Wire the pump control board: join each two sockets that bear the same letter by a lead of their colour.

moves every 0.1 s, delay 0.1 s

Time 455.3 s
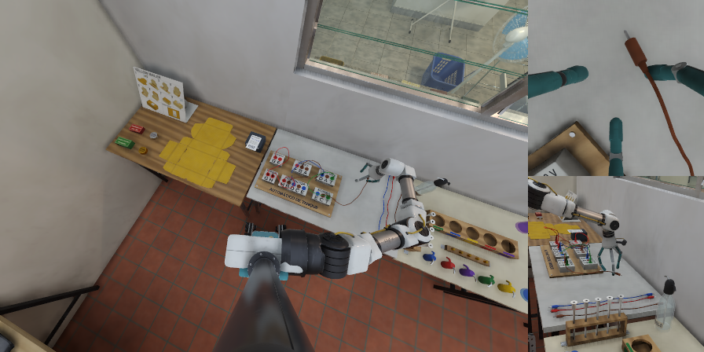C568 R658785362500598518497518402067t500460700i535520700m465520699e635684267

hold
hold
Ri495497500m505497500
Ri496497501m503498501
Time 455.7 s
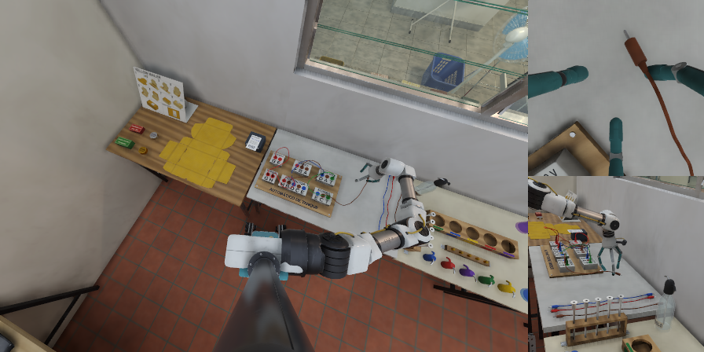C568 R658785362500598518497518402067t500460700i535520700m465520699e635684267

Ri496497501m503498501
Ri496497501m504498501
Ri495497500m505497500
Ri494497500m505497500
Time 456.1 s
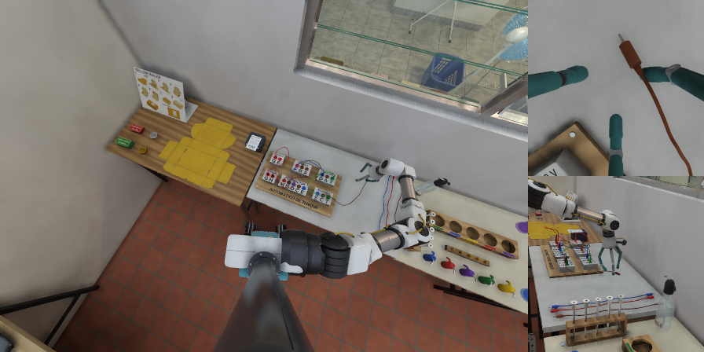C568 R658785362500598518497518402060t500460700i530517701m470518700e635684267

Ri494497499m505497500
Ri494497499m505497500
Ri495497500m505497500
Ri495497500m505497500
